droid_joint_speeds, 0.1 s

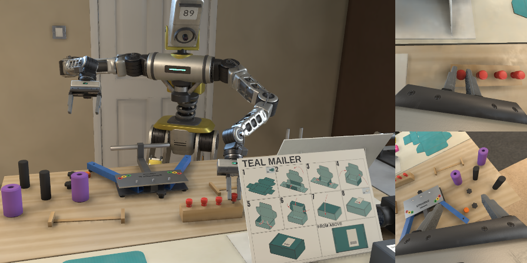R joints 69 77 -60 126 67 -65 36, 474 -275 266, 65 17 -74, 26 -97 0, 92. L joints 66 41 -79 65 50 -52 48, 650 339 68, 56 14 -82, 24 -97 0, 20. Torso joints 418. Base. Camera 1948 465 670, -94 -19 -28, -20 98 4

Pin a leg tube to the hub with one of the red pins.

[0.00, 0.00, 0.00, 0.00, 0.00, 0.00, 0.00, 0.17, 0.21, 0.12, 0.10, 0.29, 0.12, -0.32, -0.13, 1.00, 0.000, 0.000, 0.000, 0.00]
